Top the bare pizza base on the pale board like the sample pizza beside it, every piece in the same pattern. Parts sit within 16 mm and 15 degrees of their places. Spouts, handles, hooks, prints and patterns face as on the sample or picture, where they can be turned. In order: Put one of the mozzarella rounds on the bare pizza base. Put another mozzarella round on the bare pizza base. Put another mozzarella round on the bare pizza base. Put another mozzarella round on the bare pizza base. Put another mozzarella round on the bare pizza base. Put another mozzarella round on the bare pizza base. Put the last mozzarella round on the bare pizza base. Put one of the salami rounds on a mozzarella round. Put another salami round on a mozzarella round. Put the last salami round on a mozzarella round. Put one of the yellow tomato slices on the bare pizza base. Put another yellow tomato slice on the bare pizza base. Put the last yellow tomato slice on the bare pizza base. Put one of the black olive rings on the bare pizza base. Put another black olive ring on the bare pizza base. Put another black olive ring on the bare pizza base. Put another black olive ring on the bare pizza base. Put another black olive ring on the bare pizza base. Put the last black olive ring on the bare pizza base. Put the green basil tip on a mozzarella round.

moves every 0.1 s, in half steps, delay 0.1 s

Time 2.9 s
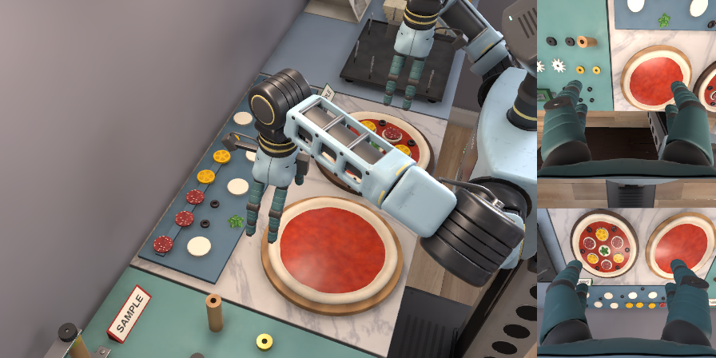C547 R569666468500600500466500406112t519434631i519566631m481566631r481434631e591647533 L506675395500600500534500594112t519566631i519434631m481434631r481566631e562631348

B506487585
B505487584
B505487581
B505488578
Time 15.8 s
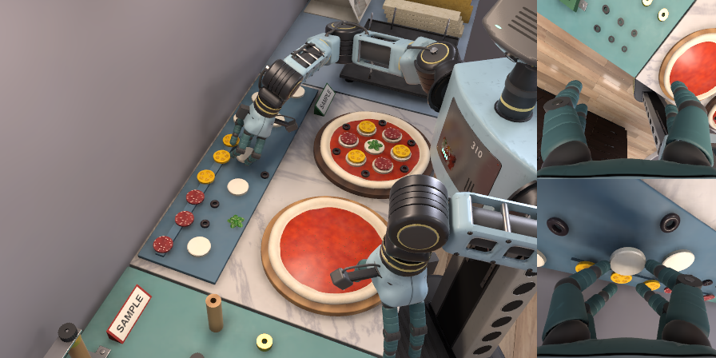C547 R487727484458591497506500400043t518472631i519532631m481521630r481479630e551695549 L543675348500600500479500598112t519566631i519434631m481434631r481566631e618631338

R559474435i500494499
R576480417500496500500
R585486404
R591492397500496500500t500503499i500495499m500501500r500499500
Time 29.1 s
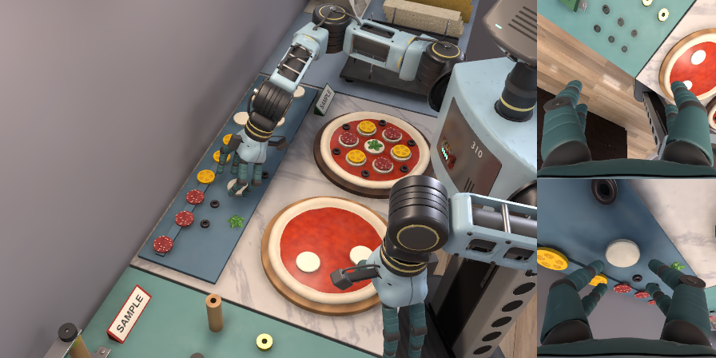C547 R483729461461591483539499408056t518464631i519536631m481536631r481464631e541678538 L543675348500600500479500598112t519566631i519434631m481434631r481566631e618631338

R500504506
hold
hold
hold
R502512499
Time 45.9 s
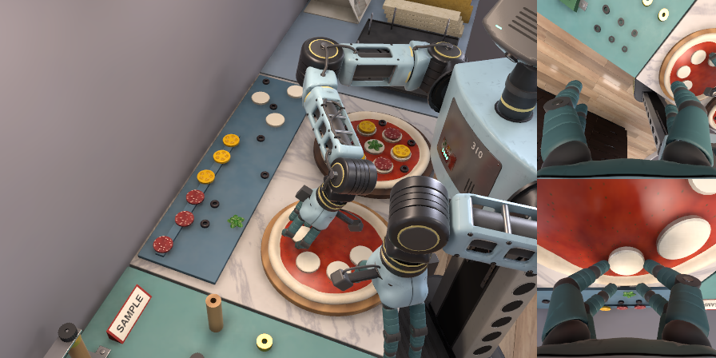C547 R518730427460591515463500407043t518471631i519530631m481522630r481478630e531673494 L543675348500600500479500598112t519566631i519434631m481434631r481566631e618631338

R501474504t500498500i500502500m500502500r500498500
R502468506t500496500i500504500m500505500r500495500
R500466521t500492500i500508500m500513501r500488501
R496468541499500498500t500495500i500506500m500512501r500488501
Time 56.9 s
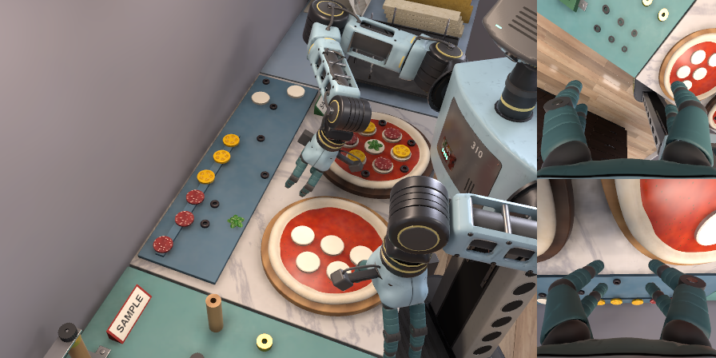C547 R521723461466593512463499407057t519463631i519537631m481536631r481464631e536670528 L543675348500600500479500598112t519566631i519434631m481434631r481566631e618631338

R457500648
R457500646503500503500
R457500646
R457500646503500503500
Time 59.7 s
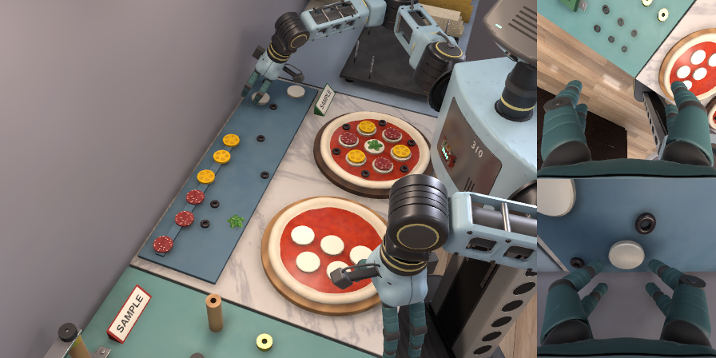C547 R496730547460591515463499407057t519463631i519537631m481536631r481464631e587682569 L543675348500600500479500598112t519566631i519434631m481434631r481566631e618631338

R502522499
R502522499
hold
R501504497
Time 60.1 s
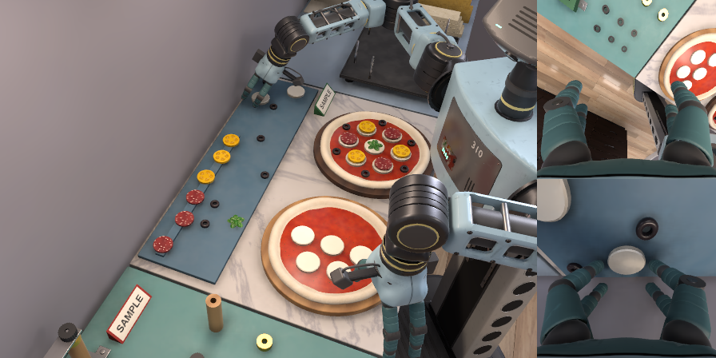C547 R495733547460591515463499407057t519463631i519537631m481536631r481464631e587682569 L543675348500600500479500598112t519566631i519434631m481434631r481566631e618631338

hold
R502502499
hold
Rt500511500i500495500m500495500r500505500
hold
Rt500505500m500495500r500505500
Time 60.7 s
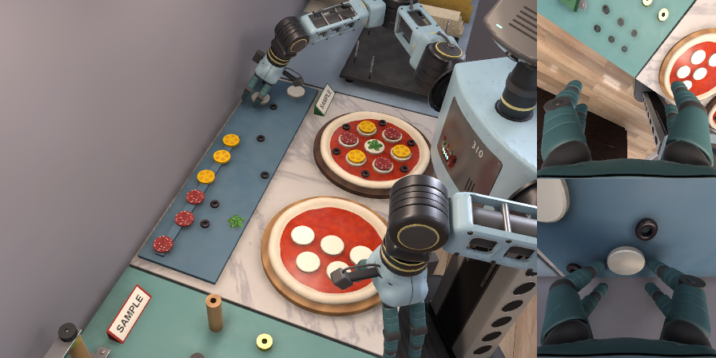C547 R495733546460591515463499407052t518467631i519535631m481534631r481466631e587682569 L543675348500600500479500598112t519566631i519434631m481434631r481566631e618631338

R500504500t500504500i500495500m500495500r500505500
Rt501500500i500499500m500495500r500505500
Rt500503499i500496499m500496499r500504499
Rt500505499i500493499m500495499r500505499
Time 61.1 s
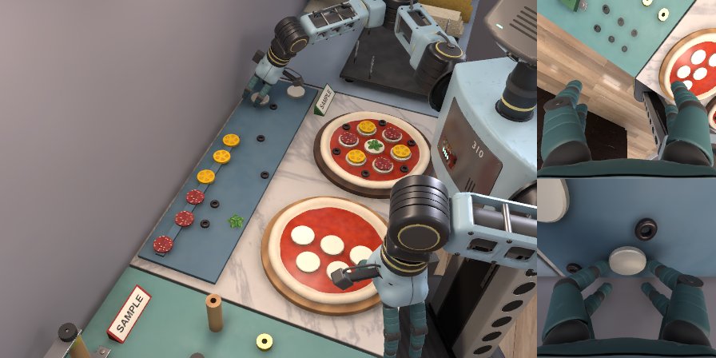C547 R495733546460591515463499407047t518470631i519533631m481529631r481471631e587682569 L543675348500600500479500598112t519566631i519434631m481434631r481566631e618631338

hold
Rt500505500i500492499m500496499r500504499
Rt500505500
R503500501
R503494501
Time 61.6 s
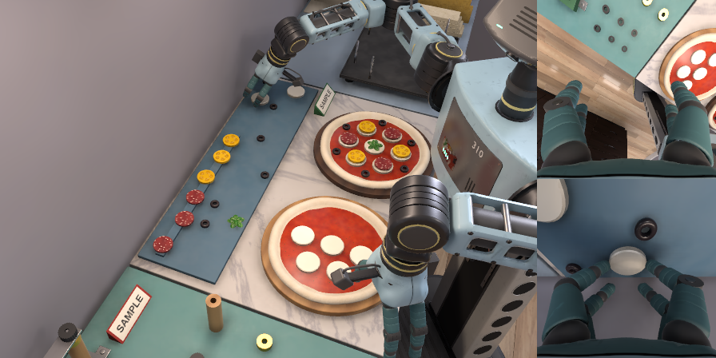C547 R495733546460591515463499407044t518472631i519532631m481524630r481476630e587682569 L543675348500600500479500598112t519566631i519434631m481434631r481566631e618631338

R502482499t500506499i500491499m500498500r500502500
R502466499500500500500
R502462499
Rt500504499i500493499m500501500r500499500
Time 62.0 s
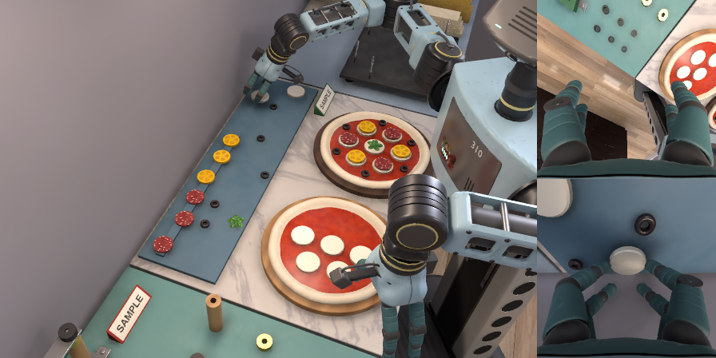C547 R495730546461591515463499407043t518472631i519532631m481522630r481478630e587682569 L543675348500600500479500598112t519566631i519434631m481434631r481566631e618631338

hold
R502496499
hold
hold
R508488485
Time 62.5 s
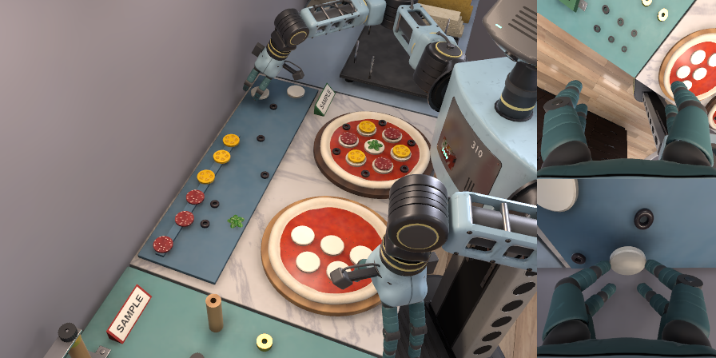C547 R495728546461591515463500407043t518472631i519532631m481523630r481477630e587682569 L543675348500600500479500598112t519566631i519434631m481434631r481566631e618631338

R514478464
R523470434m500499500r500501500
R532472410t500505499i500492499
R541478386m500498500r500502500
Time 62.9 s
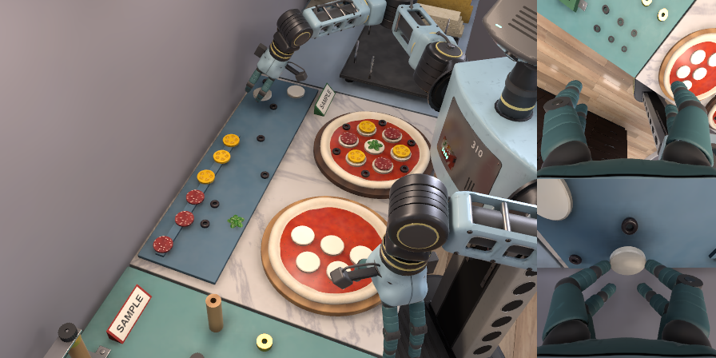C547 R497725540460591515463500407043t518472631i519532631m481523630r481477630e586681569 L543675348500600500479500598112t519566631i519434631m481434631r481566631e618631338

R546486370
R550490360
R551496358
R551498358
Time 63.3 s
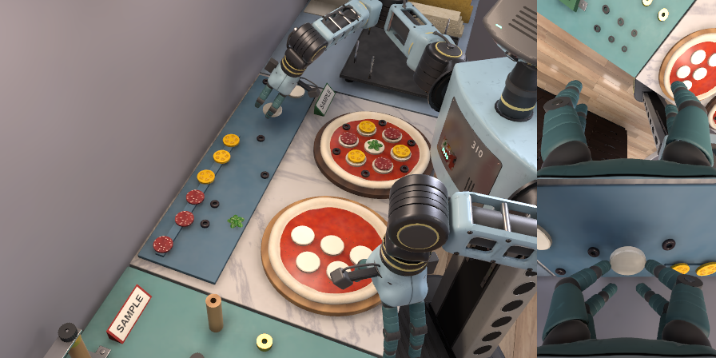C547 R504723519460590516463500407043t518472631i519532631m481521630r481479630e579680567 L543675348500600500479500598112t519566631i519434631m481434631r481566631e618631338

R552500355e397474447
R552500355
R552500355
R553500357
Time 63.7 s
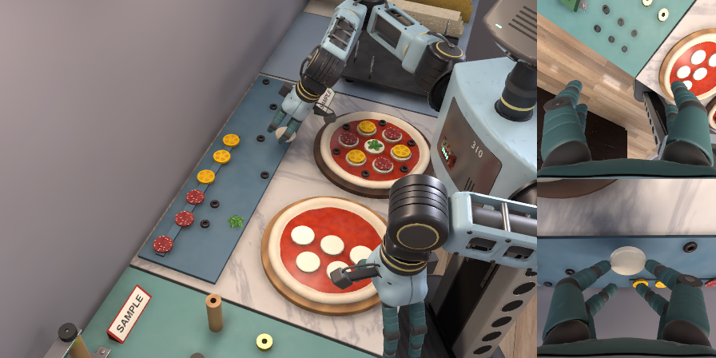C547 R512722496460590516463500407043t518472631i519532631m481521630r481479630e563676560 L543675348500600500479500598112t519566631i519434631m481434631r481566631e618631338

R553500357
R552500355e395474370
R552500355e407472355
R552498355
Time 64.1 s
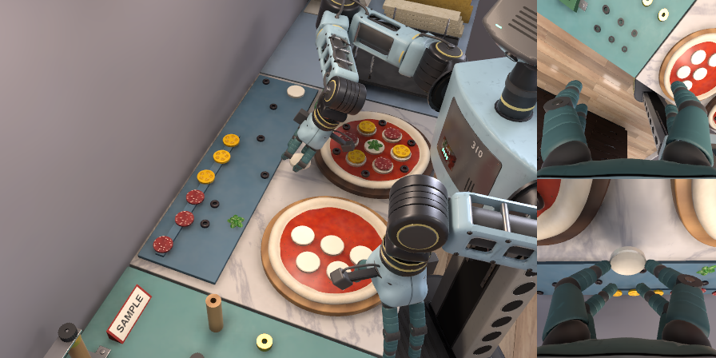C547 R520722473460590516463500407043t518472631i519532631m481521630r481479630e545672543 L543675348500600500479500598112t519566631i519434631m481434631r481566631e618631338

R553498357e440470345
R550500366e460466349
R544502381e476472365
R535510405
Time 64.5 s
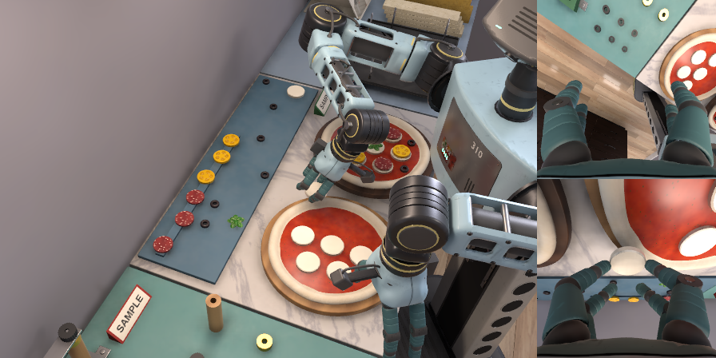C547 R528722450461590516463500407043t518472631i519532631m481521630r481479630e533667518 L543675348500600500479500598112t519566631i519434631m481434631r481566631e618631338

R527518428
R517530455
R510534474498500501500
R505532490t500504499i500494499m500502500r500498500
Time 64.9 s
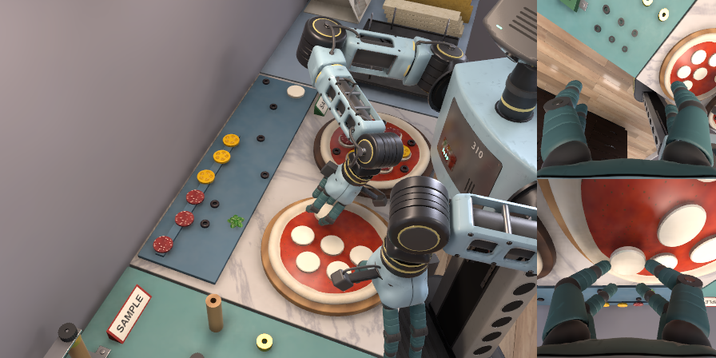C547 R531726438461591516463500407043t518472631i519532631m481521630r481479630e531666503 L543675347500600500479500598112t519566631i519434631m481434631r481566631e618631338

R503524497
hold
Rt500504500
hold
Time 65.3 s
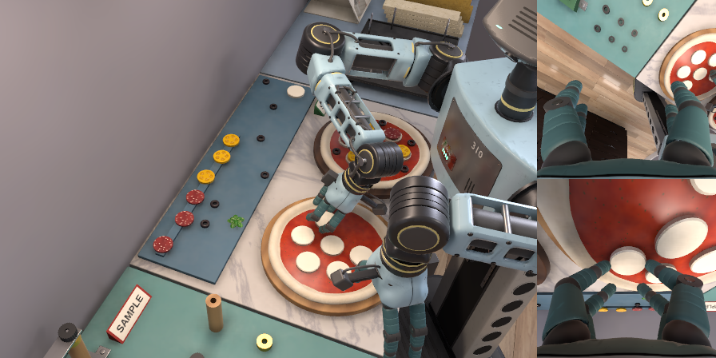C547 R532729437460591516463500407043t518472630i519532631m481523630r481477630e531668501 L543675348500600500479500598112t519566631i519434631m481434631r481566631e618631338

hold
R501500502
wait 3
R501500504
hold
hold
R501500504
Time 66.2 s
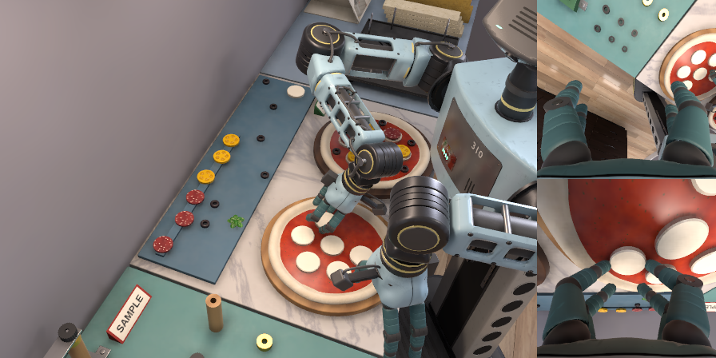C547 R532730437461591516463500407043t518472631i519532631m481523630r481477630e531669501 L543675347500600500479500598112t519566631i519434631m481434631r481566631e618631338

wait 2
R501492502t500502500i500497500
R501484502t500501500i500501500
R501474504t500498500i500502500m500502500r500498500
R500468506t500496500i500504500m500505500r500495500
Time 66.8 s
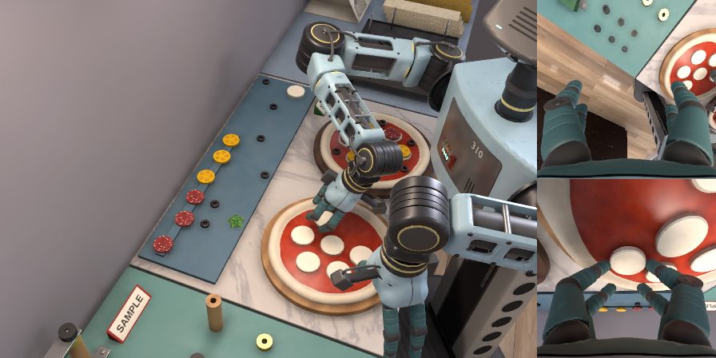C547 R532729438460591515463500407045t518472631i519533631m481523630r481477630e531668501 L543675347500600500479500598112t519566631i519434631m481434631r481566631e618631338

R494466521t500491500i500508500m500511501r500489501
R485468538499500498500t500493500i500504500m500511501r500489501
R473478565i500501500
R464488589i500498500e515498598
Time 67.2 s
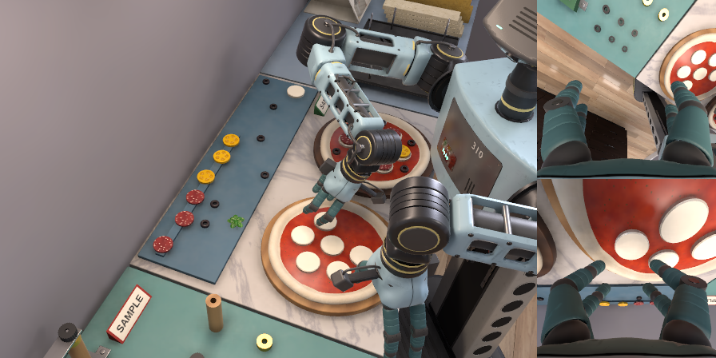C547 R530723441461591515463500407058t518464631i519538631m481533631r481467631e531666505 L543675347500600500479500598112t519566631i519434631m481434631r481566631e618631338

R457496608499500498500e525502622
R455500622e538506631
R455500628499500498500m500501500r500499500
R456500632499502498500
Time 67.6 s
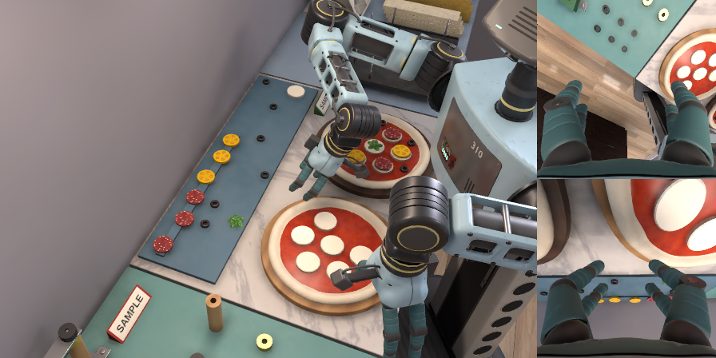C547 R523723458462591514463499407057t518464631i519537631m481535631r481465631e535666523 L543675348500600500479500598112t519566631i519434631m481434631r481566631e618631338

R459500633
R463500634501502497500
R470500636501500497500
R474500636501500497500
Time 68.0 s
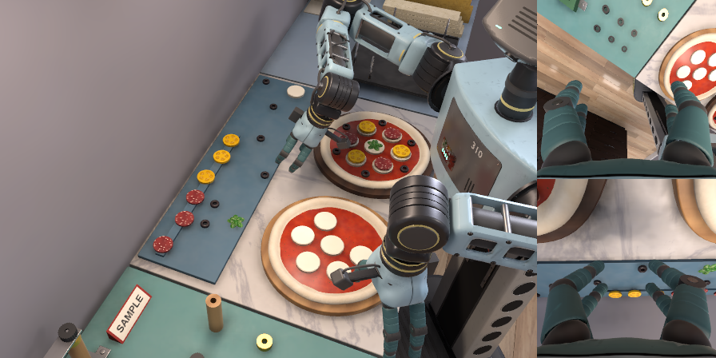C547 R516723479463592514463499407057t518464631i519537631m481536631r481464631e547670545 L543675348500600500479500598112t519566631i519434631m481434631r481566631e618631338

R481500638501500497500
R488500638
R495500640501502497500
R501500640
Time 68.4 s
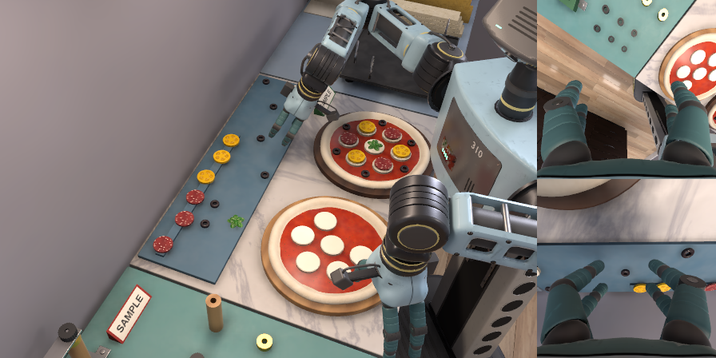C547 R513723502465593513463499407057t518464631i519537631m481536631r481464631e565676561 L543675348500600500479500598112t519566631i519434631m481434631r481566631e618631338

R507500639499502498500
R511500639499500498500e622534528
R517500637e614538516
R521502636501500497500
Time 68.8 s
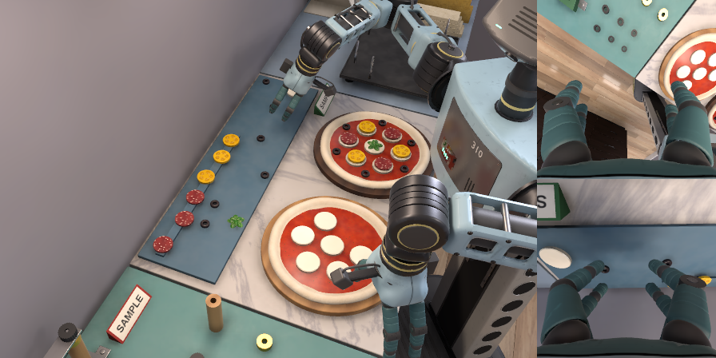C547 R514723524466593512463499407057t518464631i519537631m481536631r481464631e586681569 L543675348500600500479500598112t519566631i519434631m481434631r481566631e618631338

R522512627
R523524619501502497500
R520530601501502497500
R517534581
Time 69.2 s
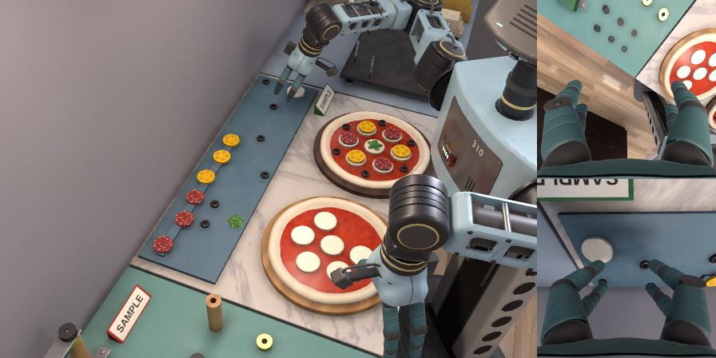C547 R517725545467594512463499407057t518464631i519537631m481536631r481464631e603687570 L543675348500600500479500598112t519566631i519434631m481434631r481566631e618631338

R513530555501500497500
R509524535
R506514519
hold
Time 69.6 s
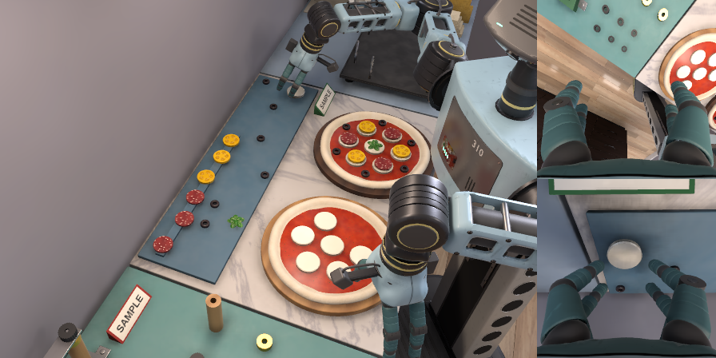C547 R519730554468594512463500407057t518464631i519537631m481536631r481464631e610688569 L543675348500600500479500598112t519566631i519434631m481434631r481566631e618631338

hold
R502500499
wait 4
R503498497
hold
hold
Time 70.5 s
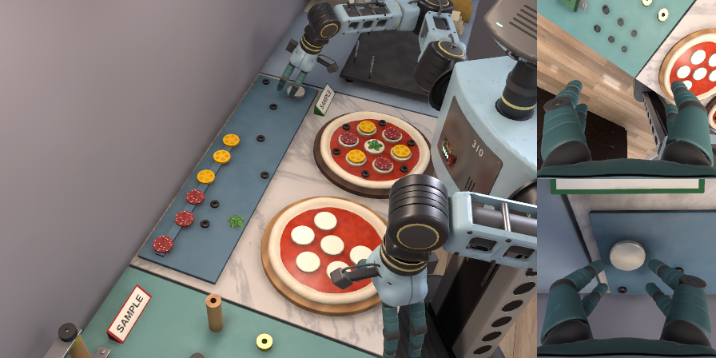C547 R520731554468594513463500407057t518464631i519537631m481536631r481464631e610688569 L543675348500600500479500598112t519566631i519434631m481434631r481566631e618631338

hold
R501510497
R501520497e500506500
R501520497
hold
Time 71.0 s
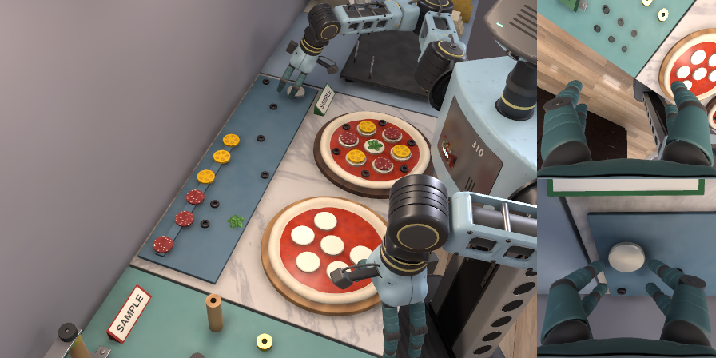C547 R520732554468594513463500407057t518464631i519537631m481536631r481464631e610688569 L543675348500600500479500598112t519566631i519434631m481434631r481566631e618631338

hold
R502502499
Rt501500500
hold
Rt500510500i500495500m500495500r500505500
Rt500510500
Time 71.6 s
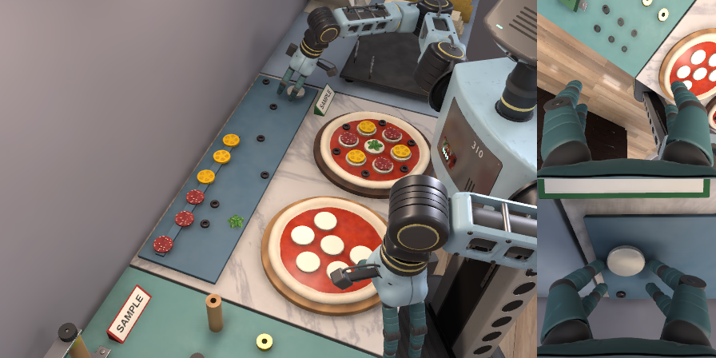C547 R520734554468594513463500407057t519463631i519536631m481536631r481464631e610688569 L543675348500600500479500598112t519566631i519434631m481434631r481566631e618631338

R502504499t500505500m500495500r500505500
Rt500505500i500495500m500495500r500505500
Ri500495500m500495500r500505500
hold
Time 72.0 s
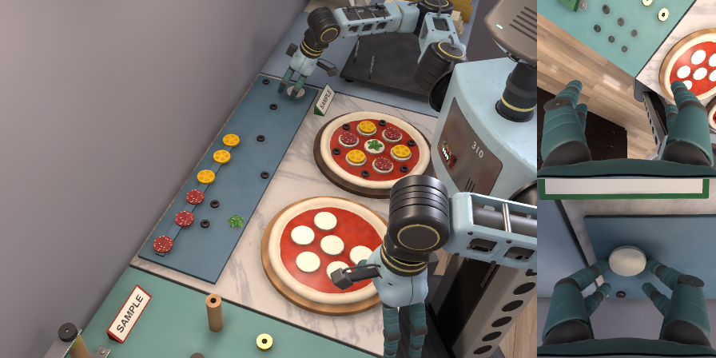C547 R520733554468594513463500407047t518470631i519533631m481530631r481470631e610688569 L543675348500600500479500598112t519566631i519434631m481434631r481566631e618631338

Rt500503499
Rt500505499i500493499m500495499r500505499
hold
Rt500506499i500491499m500495499r500505499
R503500501
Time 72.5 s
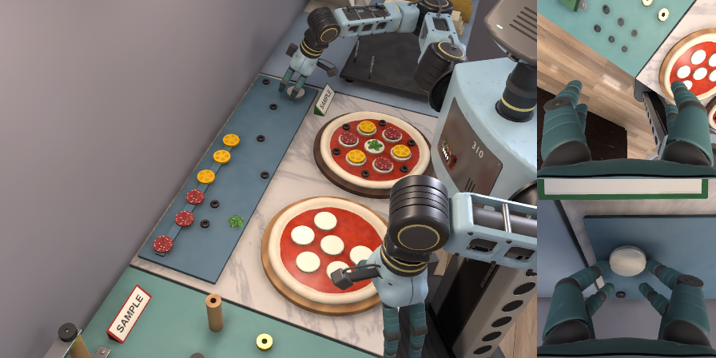C547 R520734554468594513463500407045t518471631i519532631m481525630r481475630e610688569 L543675348500600500479500598112t519566631i519434631m481434631r481566631e618631338

R503494501
R503482501
R503466501
R502464499t501504499i500493499r500499500
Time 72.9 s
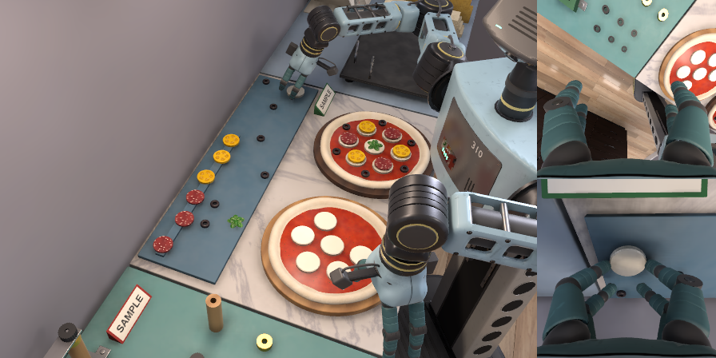C547 R520732554468594513463500407043t518472631i519532631m481522630r481478630e610688569 L543675348500600500479500598112t519566631i519434631m481434631r481566631e618631338

R502474499
Rm500501500
hold
hold
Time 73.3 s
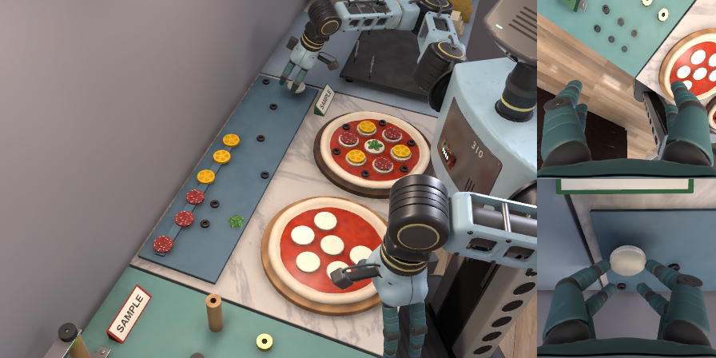C547 R520728554468594513463500407043t519472631i519532631m481523630r481477630e610688569 L543675348500600500479500598112t519566631i519434631m481434631r481566631e618631338

R499488484
R497476465
R492470437
R489472413
R485478389
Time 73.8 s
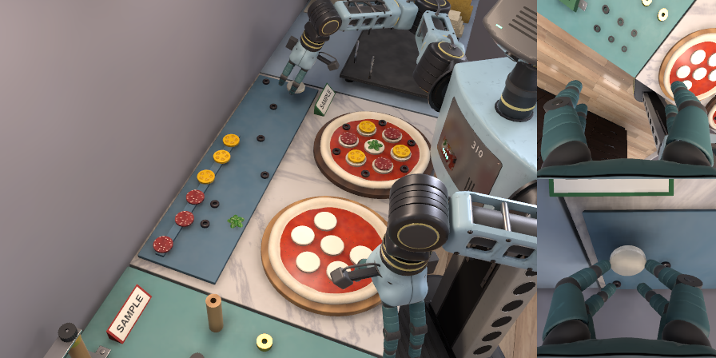C547 R519726550468594513463500407043t519472631i519532631m481523630r481477630e607687569 L543675348500600500479500598112t519566631i519434631m481434631r481566631e618631338

R486486372
R488492363
R491496360
R497498358
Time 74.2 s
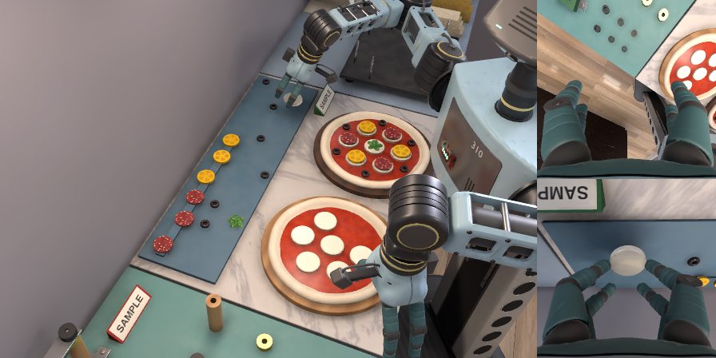C547 R516723531468594513463501407043t519472631i519532631m481523630r481477630e593683570 L543675348500600500479500598112t519566631i519434631m481434631r481566631e618631338

R500498357i501492499m500499500r500501500
R507498357t499505500i501491499m500498500r500502500e375462452
R513498357i501491499e376456441
R522498360i501491499e380454427
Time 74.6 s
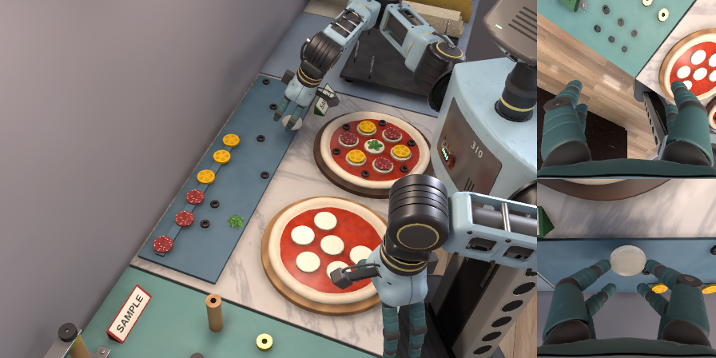C547 R515723507468594513463501407043t519472631i519531631m481522630r481478630e573678565 L543675348500600500479500598112t519566631i519434631m481434631r481566631e618631338

R529500362t500505499i501492499
R536498364t500504499i501494499m500501500r500499500
R543500364i501495499m500503500r500498500
R551500366t500503499i501496499r500497500
